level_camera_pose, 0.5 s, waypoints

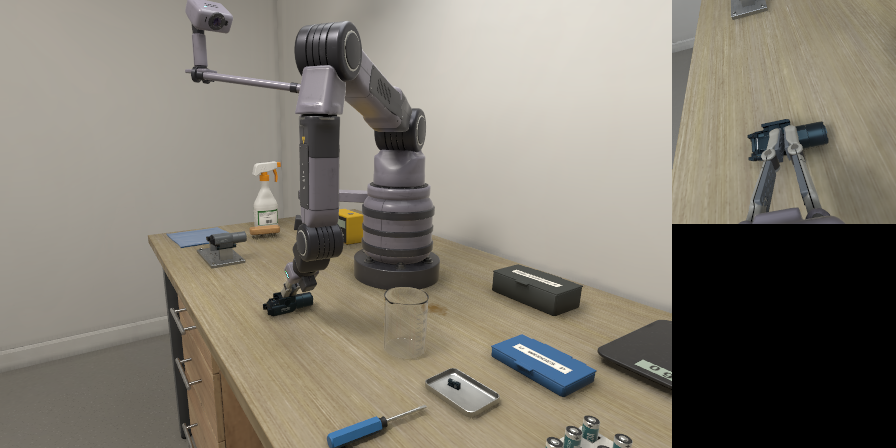R -90 326 780, -32 69 65, 87 -6 49, 2. Camera 371, 0 24 97, 100 0 0
R477581445468569565587494549002

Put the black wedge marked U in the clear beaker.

R478576445468569565587494549000
